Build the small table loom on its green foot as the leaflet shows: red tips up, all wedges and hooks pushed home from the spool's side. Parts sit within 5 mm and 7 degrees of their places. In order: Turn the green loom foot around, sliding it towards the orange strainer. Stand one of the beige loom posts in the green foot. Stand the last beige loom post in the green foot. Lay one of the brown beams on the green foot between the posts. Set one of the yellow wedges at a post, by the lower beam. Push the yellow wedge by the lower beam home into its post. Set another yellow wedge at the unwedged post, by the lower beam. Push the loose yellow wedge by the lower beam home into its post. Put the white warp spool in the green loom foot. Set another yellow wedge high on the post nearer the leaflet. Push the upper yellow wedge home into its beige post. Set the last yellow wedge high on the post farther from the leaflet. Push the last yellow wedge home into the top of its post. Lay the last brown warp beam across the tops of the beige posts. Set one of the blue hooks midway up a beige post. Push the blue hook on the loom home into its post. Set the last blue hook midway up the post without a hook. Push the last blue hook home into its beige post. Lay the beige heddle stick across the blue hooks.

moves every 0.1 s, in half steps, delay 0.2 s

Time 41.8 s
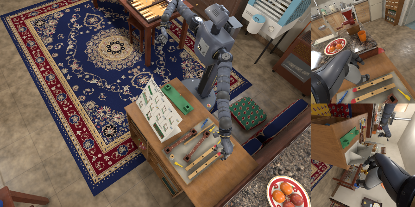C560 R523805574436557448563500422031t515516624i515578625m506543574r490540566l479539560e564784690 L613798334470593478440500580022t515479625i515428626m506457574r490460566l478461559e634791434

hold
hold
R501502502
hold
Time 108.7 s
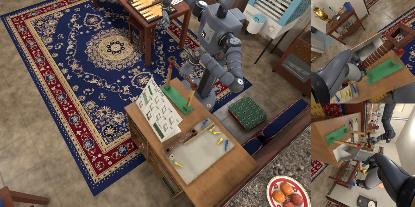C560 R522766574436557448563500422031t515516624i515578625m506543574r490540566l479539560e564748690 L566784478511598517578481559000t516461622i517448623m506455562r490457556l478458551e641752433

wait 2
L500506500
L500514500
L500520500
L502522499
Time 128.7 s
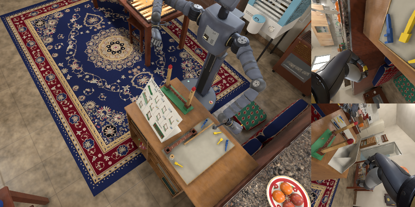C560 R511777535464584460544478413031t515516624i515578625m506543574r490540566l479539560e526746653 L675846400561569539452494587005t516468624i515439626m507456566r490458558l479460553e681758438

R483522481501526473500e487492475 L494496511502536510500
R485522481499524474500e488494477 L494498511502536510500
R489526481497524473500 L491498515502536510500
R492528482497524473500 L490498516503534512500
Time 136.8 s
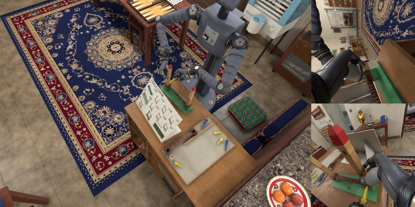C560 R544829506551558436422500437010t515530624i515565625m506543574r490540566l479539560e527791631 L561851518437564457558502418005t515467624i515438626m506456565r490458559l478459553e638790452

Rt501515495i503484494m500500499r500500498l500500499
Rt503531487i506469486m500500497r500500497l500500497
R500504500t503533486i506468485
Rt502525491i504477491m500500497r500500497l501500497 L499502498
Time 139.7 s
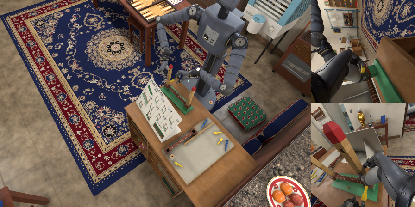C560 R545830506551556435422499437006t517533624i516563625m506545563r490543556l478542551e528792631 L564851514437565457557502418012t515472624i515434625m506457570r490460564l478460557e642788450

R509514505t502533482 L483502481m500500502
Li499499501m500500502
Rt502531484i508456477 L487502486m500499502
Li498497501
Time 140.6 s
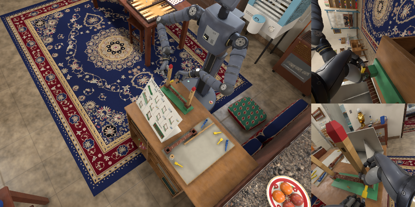C560 R545830507551557435422499438004t517537623i516567626m506545563r490543556l478542551e529793632 L563852513437565458557502418011t515472624i516435625m506456574r490460566l478460559e642787449

hold
R509516505 Li498497500
L487500486
L481500482
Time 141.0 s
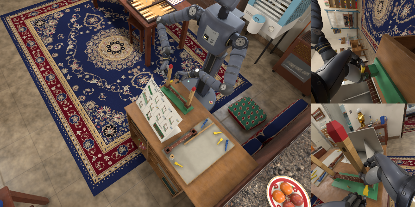C560 R546830507551557435422499438003t517539622i516568626m506545563r490543556l478542551e529793632 L562852513437565458557502418012t515472624i515434626m506456574r490460566l478460559e641787449

Rt500527486 L476500476
L472500473i498499500
L472502473
L473502475
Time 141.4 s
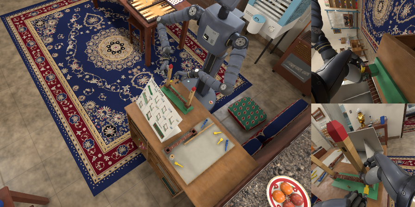C560 R546830507551557435422499438003t517539622i516569626m506545563r490543556l478542551e529794632 L560851512437565458556502417013t515472624i515432625m506456574r490460566l478460559e641786449

L475502474
R513514509 L475502474i498499501e489484496
R517514512 L476500476
R516516510t503531482i508454477 L479500477i498499501
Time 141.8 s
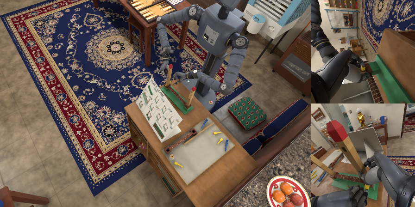C560 R546830507551557435422499438003t517539622i516569626m506545563r490543556l478542551e529794632 L557851509437565459556502417013t515472624i515433625m506456574r490460566l478460559e640785448

R511516506 L481502478
R502516499t503526484 L486502484
R492514493 L497502493i498497500
R489510490 L507504506
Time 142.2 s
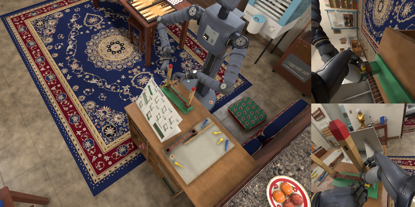C560 R547830508550557435421498438000t518545620i515574626m506545563r490543556l478542551e530794633 L557851509437566459556502417012t515472624i515434626m506456574r490460566l478460559e640784448

R488506492504500498500 L519504518
R491502495i508454479 L536504532i500501500
R497496497 L545504537e509516505
R497496499t501530483i508457480 L530504524e503508503
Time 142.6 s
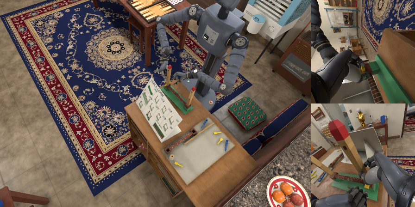C560 R545830506551557435422499438001t519541621i515569625m506545563r490543556l478542551e528793631 L559851510437564457558502418013t515472624i514432626m506456574r490460566l478460559e640786449

hold
hold
hold
hold
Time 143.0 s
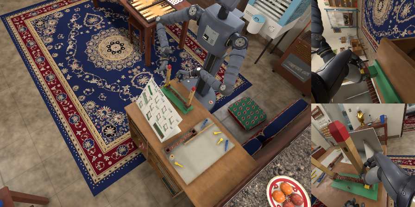C560 R544829506551557436422500438002t517541621i514569626m506545563r490543556l478542551e527792631 L565852515437564457558502418013t515472624i515433626m506456574r490460566l478460559e642789450

Rt501516493i504476493 L507498516t500504500i500497500
Rt501500500i500499500 L512492532498500501500
R500502500t500499500i500502500 L508488538489502500500
R499502498t500498500i500503500 L508488532480502500500
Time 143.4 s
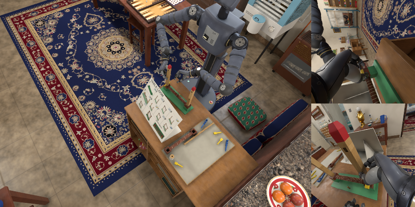C560 R544829506551557436422500438002t517540621i514569626m506545563r490543556l478542551e527792631 L565851516437565457558502418014t515473625i515433626m506456574r490460566l478460559e642789450

R497502499t500497500i500503500 L522494505478494499500e477504512
R496502500t499487501i500507499m500499503r500499502l500499501 L541502475477484502500e504510505
R494496505t499477502i501510500m500499507r501497503l501497503 L553504457480474505500e528522503
R489488514t499481502i501505500m500498507r500498506l500499504 L558506450483468506500e541528503
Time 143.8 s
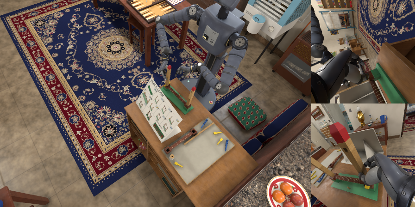C560 R544829506551557436422500438007t517537622i514572626m506545563r490543556l478542551e527792631 L569848521438559449559492419018t515476625i515430626m506456574r490460566l478460559e636792454

R480480524t499489501m500499507r500499504l500499503 L560506444484468509500e547524501
R479476531m500500505r500500503l500500506 L561506440485468511500e550520499
R499478538r500500502 L561506435487466510500e552516499
R528482542m500501502r500500502 L562506433490464511500e568516500
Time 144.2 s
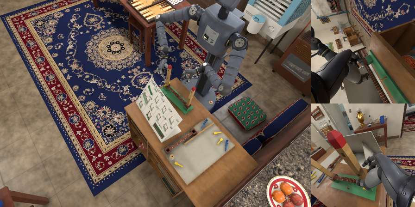C560 R541826509551557436422500438030t516516624i515580626m506543570r490540561l478540554e526788634 L581848509448548429575485436018t515476625i515430626m506456574r490460566l478460559e645797454

R554480546494498496500r500500502 L562506428492466512500e581512499
R570474543487498491500r500500502 L559506427492466512500e585506499
R572482524479498483500r500500502 L556504424495466513500e581500501
R569494502472498477500i500499499r500500502 L552504422497464512500e565490497
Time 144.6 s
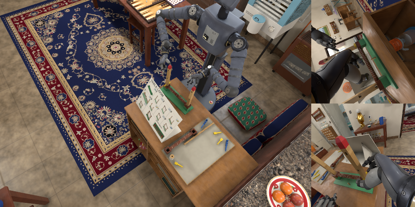C560 R546821518552556435422500437031t516516624i515579626m506544574r490540563l478540559e528784643 L596849494465538414590488458018t515476625i515430626m506456574r490460566l478460559e660800454

R571504483470498476500l501499500 L547504420499464513500e549482491
R574508469470498478500 L545504419499466513500e541478488
R578512454473498479500 L542502418501466513500e536476488
R580512438477498482500 L538502419503466512500e534474489
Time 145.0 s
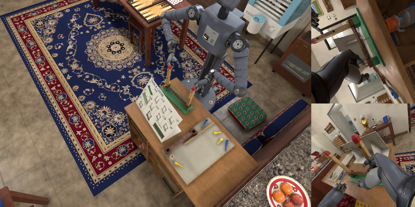C560 R562817519560534427423499436031t516516624i515578625m506544574r490540566l478539559e540796648 L608849476486534407599497484018t515476625i515430626m506456574r490460566l478460559e675799453

R570512422486498489500 L536502418504466514500e531472491
R555510412 L533502417506464513500e528472490
R533504402507500506500 L529502419508464512500e524472489
R515500397517500514500 L526500422507466510500
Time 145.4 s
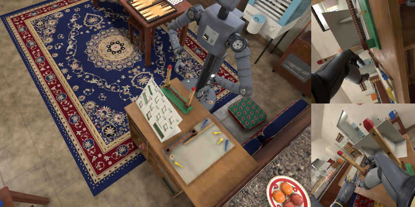C560 R579818506564514424424498435031t516516624i515578625m506544574r490540566l479539559e557817637 L618849458507536407599507510018t515476625i515430626m506456574r490460566l478460559e682793451

R500498403524500520500 L525500423507466510500
R493498411528500523500 L523502424509466509500
R492496423530500524500e437454384 L522500427511466510500
R491496432530500524500e446446390 L521500429510466508500
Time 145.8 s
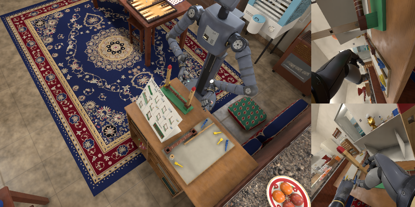C560 R583819484562527427424499435031t516516624i515578625m506544574r490540566l479539559e551820612 L625849440528542414592514537018t515476625i515430626m506456574r490460566l478460559e687788449

R491498441530502524500 L518500433510466508500
R493500446530502524500 L516500434510466508500
R500504452530500524500 L515500436510466507500
R507512457528500523500 L514502439511466506500
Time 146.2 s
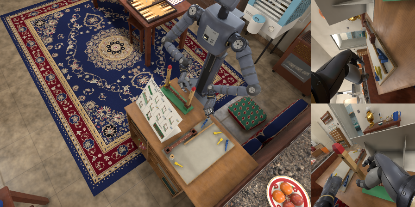C560 R581819468555553435424500435031t516516624i515578625m506544574r490540566l479539559e541810588 L630849425546551428578516561018t515476625i515430626m506456574r490460566l478460559e689784448

R517524464521502517500e514474433 L512504444511466506500e487488491
R522532470510502508500e520488452 L511502447511466506500
R518530477503500503500e520500471 L509502452511466504500
R510524482501500502500 L508504459511464504500
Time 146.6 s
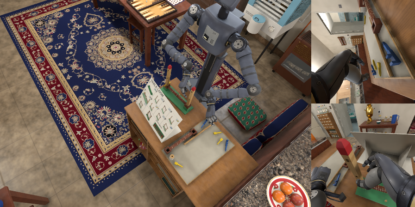C560 R582822459545573448423501436031t516516624i515578625m506544574r490540566l479539559e541803570 L634850412560559447558513581018t515476625i515430626m506456574r490460566l478460559e687782446

R505516491 L506506464510464502500
L505508467510466502500
L503508472508466503500e464500492
L501510478507464501500
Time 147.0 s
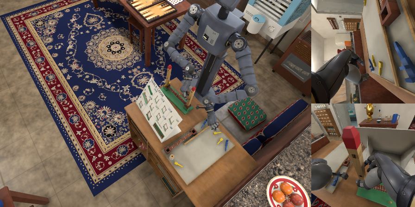C560 R585827455543574449423501436031t516516624i515578625m506544574r490540566l479539559e545803566 L637850403570565470533507594018t515476625i515430626m506456574r490460566l478460559e682783445

L501512482506464499500
L499514487504464500500
L498518490503464501500
L496522495501468502500
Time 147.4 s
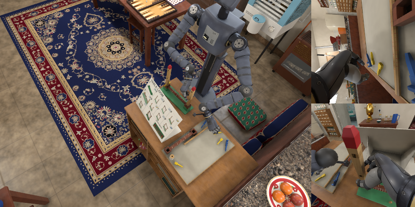C560 R585827455543574449423501436031t516516624i515578625m506544574r490540566l479539559e545804566 L637852398574567495506501600018t515476625i515430626m506456574r490460566l478460559e673785445

L496526502500480500500
L498528505
L499518503
L500506500
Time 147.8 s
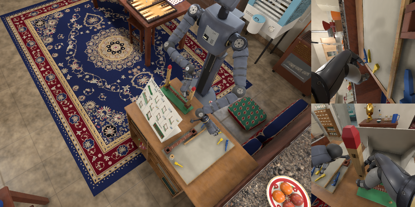C560 R585827455543574449423501436031t516516624i515578625m506544574r490540566l479539559e545804566 L636857398573567513483500599018t515476625i515430626m506456574r490460566l478460559e663789446

hold
L500502500
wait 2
L504518500
L506536499500502500500
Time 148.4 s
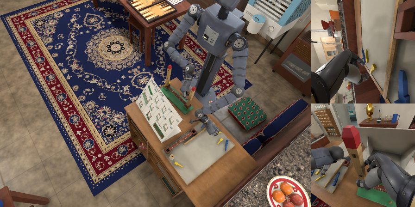C560 R585827455543574449423501436031t516516624i515578625m506544574r490540566l479539559e545804566 L636859398573567513483500599018t515476625i515430626m506456574r490460566l478460559e662790447

L504542500
L500538500
L500526500
L498516501
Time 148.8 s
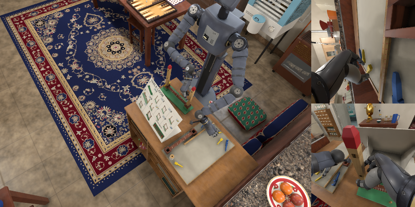C560 R585827455543574449423501436031t516516624i515578625m506544574r490540566l479539559e545804567 L637865398573567512484500599018t515476625i515430626m506456574r490460566l478460559e661793449

L500508500
hold
Li500499499
hold
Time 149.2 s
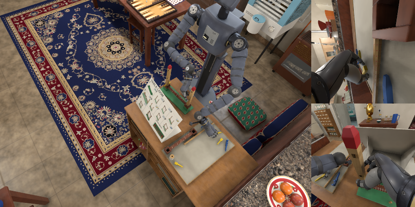C560 R585827455543574449423501436031t516516624i515578625m506544574r490540566l479539559e545804567 L637868398573567512484500599018t515476624i515430626m506456574r490460566l478460559e659795450

Lt501501500
hold
Lt501496500i500503500
Lt500495500
Li500504500
Lt501495500i500504500
Lt501495500i500504500
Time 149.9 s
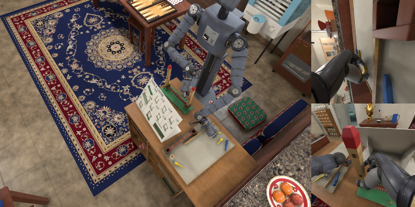C560 R585827455543574449423501436031t516516624i515578625m506544574r490540566l479539559e545804567 L637868398573567512484500599014t514473624i515432625m506456574r490460566l478460559e659795450

Li500504500
Lt500495500i500504500
Lt500495500i500504500
Lt501495500i501504500
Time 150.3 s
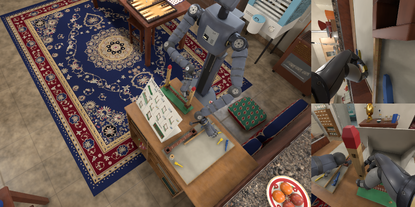C560 R585827455543574449423501436031t516516624i515578625m506544574r490540566l479539559e545804566 L637868398573567512484500599008t514469625i515436625m506456574r490460566l478460559e659795450

Lt501497499
Lt501493497i501508497m500500498r500499498l501500499
Lt502488496i502512496m500500497r500500497l501500497
Lt501490497i501510497m500500497
